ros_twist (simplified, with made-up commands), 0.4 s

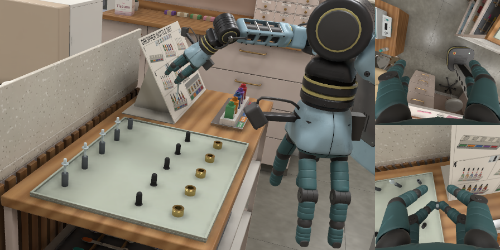R 468 -515 1047, 57 -32 -76, -49 -87 0, 34, tips 19 -25 131, 19 25 131, -19 10 132, -19 -10 132. L 357 403 1162, 0 0 -100, 0 -100 0, 112, tips 19 66 131, 19 -66 131, -19 -66 131, -19 66 131. Base. Camera 564 903 1459, -10 -92 -38, -99 6 10

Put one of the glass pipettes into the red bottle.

right_twist: {linear: {x: -0.167, y: -0.157, z: 0.014}, angular: {x: 0.01, y: -0.01, z: -0.12}}
right_gripper: {position: 0.034}
right_thumb: {thumb_x: 0.000, thumb_y: 0.000, thumb_z: 0.000}
right_index: {index_x: 0.000, index_y: 0.000, index_z: 0.000}
right_middle: {middle_x: 0.000, middle_y: 0.000, middle_z: 0.000}
right_ring: {ring_x: 0.000, ring_y: 0.000, ring_z: 0.000}
left_twist: {linear: {x: 0.000, y: 0.000, z: 0.000}, angular: {x: 0.00, y: 0.00, z: 0.00}}
left_gripper: {position: 0.112}
left_thumb: {thumb_x: 0.000, thumb_y: 0.000, thumb_z: 0.000}
left_index: {index_x: 0.000, index_y: 0.000, index_z: 0.000}
left_middle: {middle_x: 0.000, middle_y: 0.000, middle_z: 0.000}
left_ring: {ring_x: 0.000, ring_y: 0.000, ring_z: 0.000}
cmd_vel: {linear: {x: 0.000, y: 0.000}, angular: {z: 0.000}}
